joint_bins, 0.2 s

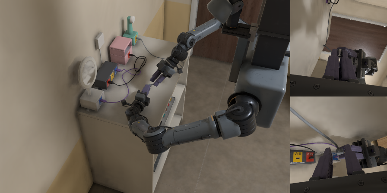R joints 70 60 -84 121 -37 -19 88, 511 -122 84, 49 54 -68, -74 67 0, 28. L joints 71 25 -115 74 29 40 -11, 536 -77 71, -1 -100 -1, 0 -1 100, 8. Torso joints 466. Base. Camera 103 1122 1345, 24 -65 -73, -94 -34 -1

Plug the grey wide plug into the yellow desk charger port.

125 121 127 120 131 126 124 77 128 128 128 128 128 128 128 0 128 128 128 128
